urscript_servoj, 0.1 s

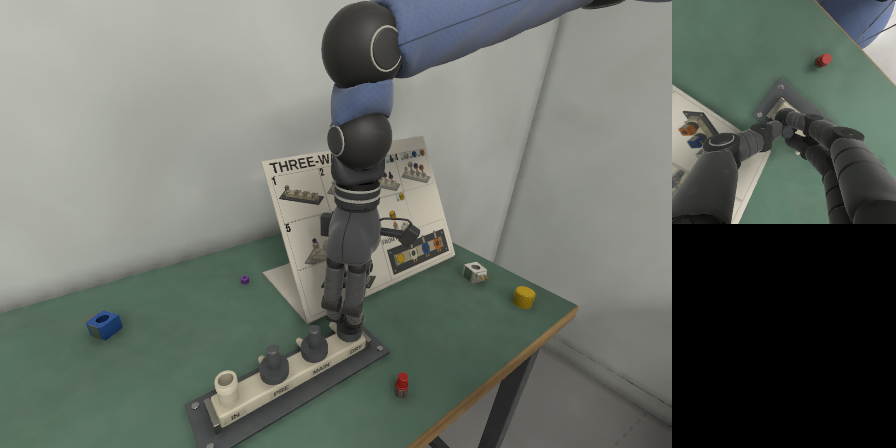R joints 97 38 -111 115 -73 -2 52, 671 -172 85, 0 0 -100, -40 92 0, 2, tips 0 -13 176, 15 12 177, -15 12 177. Torso joints 783. Base. Camera 412 152 439, 60 -66 -45, -73 -68 2
servoj([1.6963, 0.6605, -1.9316, 1.9985, -1.2783, -0.0296, 0.9070])
rq_move(251)
set_thumb([0.000, -0.013, 0.176])
set_index([0.015, 0.012, 0.177])
set_middle([-0.015, 0.012, 0.177])
set_torso([0.783])
set_base([0.000, 0.000, 0.0000])

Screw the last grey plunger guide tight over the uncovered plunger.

servoj([1.6846, 0.6683, -1.9093, 2.0075, -1.2975, -0.0405, 1.3207])
rq_move(255)
set_thumb([0.000, -0.002, 0.171])
set_index([0.015, 0.004, 0.173])
set_middle([-0.015, 0.003, 0.174])
set_torso([0.781])
